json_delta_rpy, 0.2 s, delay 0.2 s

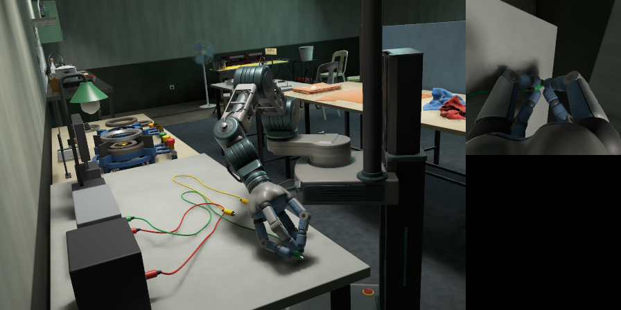R 141 573 39, -51 60 -62, 26 79 56, 13, tips 0 -20 156, 13 0 153, 0 12 153, -20 0 156. Base. Camera 61 1387 502, 23 -93 -29, -97 -21 -10

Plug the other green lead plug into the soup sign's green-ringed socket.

{"arm": {"position": {"x": 36.0, "y": -30.9, "z": 8.2}, "rotation": {"roll": -3.4, "pitch": -2.6, "yaw": -4.5}, "grip": 0.11, "index": {"index_x": -0.6, "index_y": 0.0, "index_z": -0.9}, "middle": {"middle_x": 0.0, "middle_y": -0.7, "middle_z": -0.9}, "ring": {"ring_x": 1.5, "ring_y": 0.0, "ring_z": -0.6}}}
